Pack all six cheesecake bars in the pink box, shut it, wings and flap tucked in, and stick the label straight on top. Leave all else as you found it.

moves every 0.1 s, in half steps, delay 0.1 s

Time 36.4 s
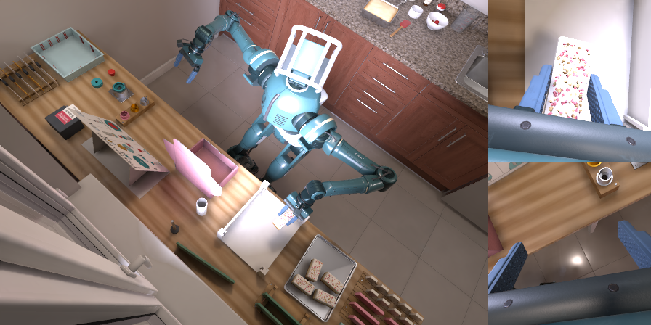C563 R462773500455584469443500582110e517755579 L580796335465589470435500576043e673751362

L401494557500498500500
L401498560
L404502560501496502500
L405506562500496503500e365534446
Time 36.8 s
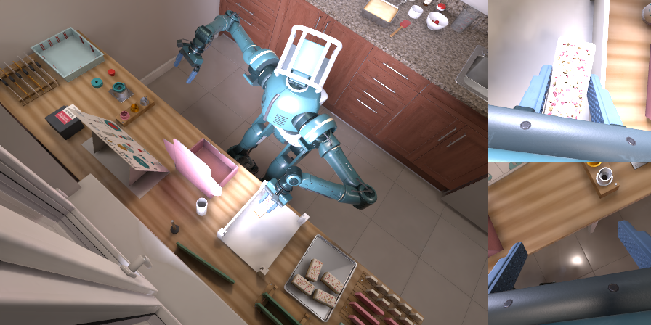C563 R462773500455584469443500582110e517755579 L559795347466589470434500575043e650759345

L404512563498496501500e358532457
L405516565498496501500e356530472
L408520565500494503500e362530488
L406520566500494503500e361526502
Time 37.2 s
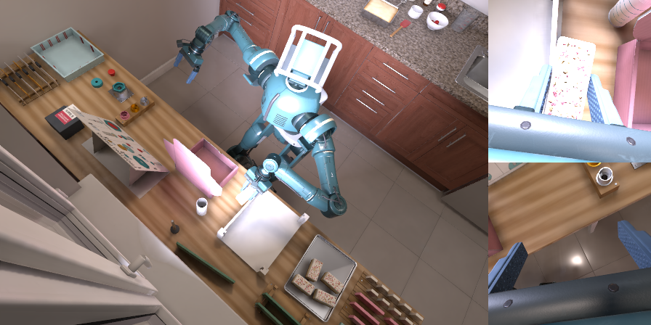C563 R462773500455584469443500582110e517755579 L541798359466588467431500573043e627764340

L409522566500494503500
L409520566500494503500
L406520566500494503500
L406520566498496501500
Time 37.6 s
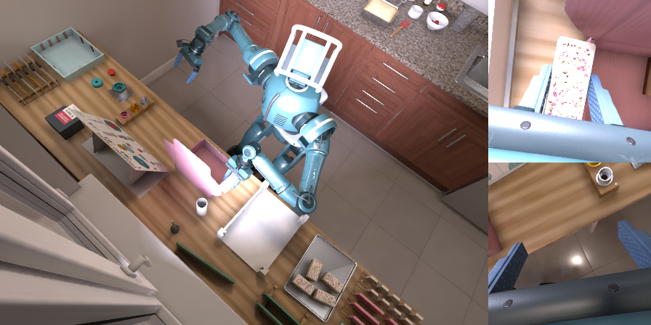C563 R462773500455584469443500582110e517755579 L522803373467588465428500569043e599769342

L409520566498496501500
L409520566500494503500
L409520563500494503500
L426516552498496501497
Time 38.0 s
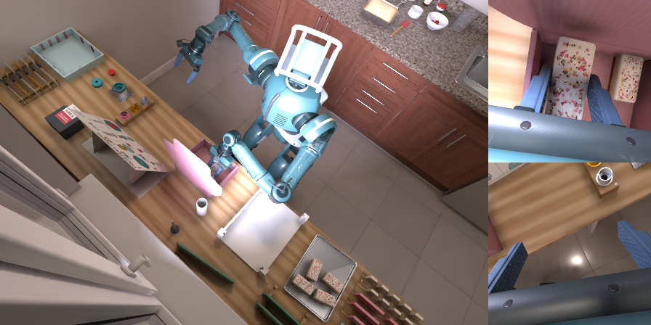C563 R462773500455584469443500582110e517755579 L500808389468587462424500565043e571773358

L448512538498498501497
L472506519500500503497
L491500505501500502497
L499498498501500502497
